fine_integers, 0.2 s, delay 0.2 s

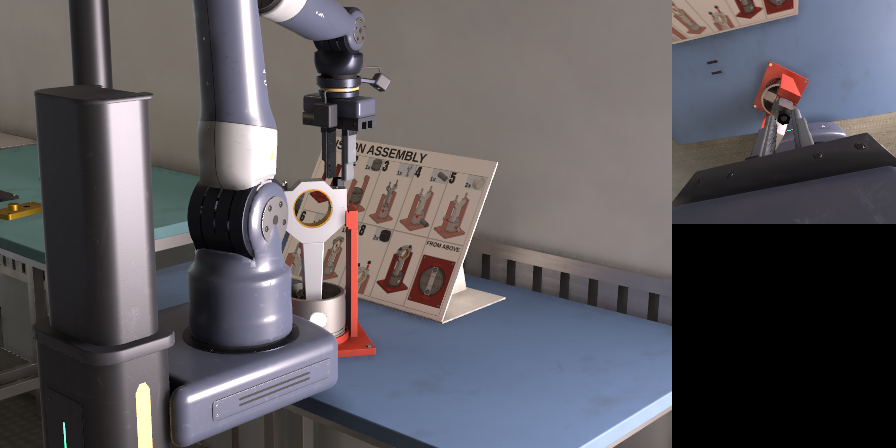R 339 79 287, 1 0 -100, 12 -99 0, 24. Base. Camera -855 -1075 624, 69 68 -25, 70 -72 0
33894,7941,28685,-31325,-1875,-115,2350,0,0,0

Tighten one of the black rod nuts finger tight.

33811,7925,28641,-27053,-15849,-63,2350,4,2,0
